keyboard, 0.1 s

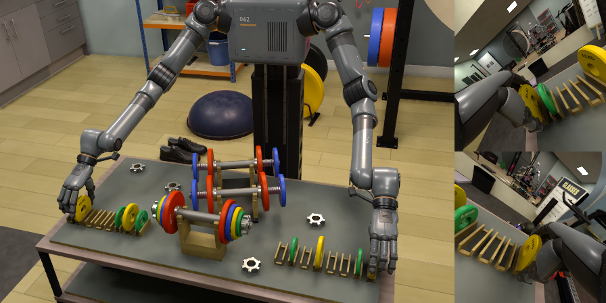R -527 918 1184, -6 98 -21, -42 -21 -88, 71, tips 15 7 124, 29 103 123, 6 84 124, -17 91 121. L 338 918 893, -11 94 -32, 18 34 92, 72, tips 16 -3 125, 28 -100 125, 6 -83 124, -17 -92 121. Base. Camera 1727, -3 53 85, 100 6 0

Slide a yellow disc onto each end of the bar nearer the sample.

R> x12 thumb 0 -9 1 index 0 5 0 middle 0 3 0 L> x15
